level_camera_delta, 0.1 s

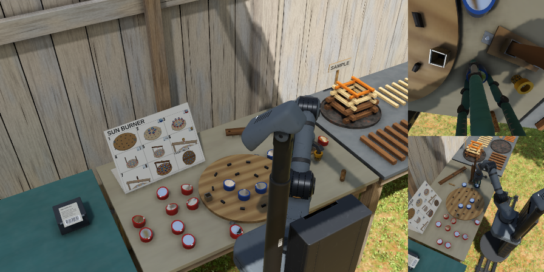R 391 1391 1512, 0 100 0, -1 0 100, 53. Base. Camera 1409, -3 62 79, 100 4 0

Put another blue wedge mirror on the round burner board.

R500500500500500500494 B500500500
